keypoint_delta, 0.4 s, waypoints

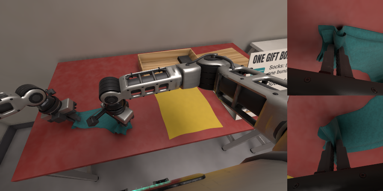R -93 458 212, -1 100 0, -83 -1 56, 7. L -309 497 247, 23 97 7, 93 -24 29, 7. Base. Head -12 52. Camera 516, 0 79 62, 100 0 0

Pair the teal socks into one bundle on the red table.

R440479528501499507503499493 L464516488560466518574476522 B500500500
